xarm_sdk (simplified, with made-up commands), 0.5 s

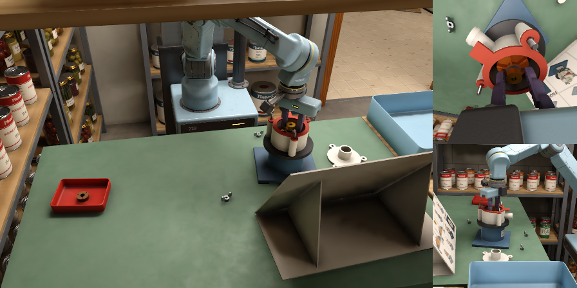R 587 162 145, 1 -1 -100, 70 71 0, 31. Base. Camera 1390 -173 721, -78 14 -61, 17 98 1
arm.set_servo_cartesian([587.2, 162.4, 144.6, -179.8, 0.7, 135.2])
arm.set_gripper_position(371)
base.move(0.0, 0.0, 0.0)

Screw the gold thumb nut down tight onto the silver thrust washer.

arm.set_servo_cartesian([591.3, 162.1, 144.0, -179.7, 0.5, 147.7])
arm.set_gripper_position(5)
base.move(-0.1, -0.1, 0.0)
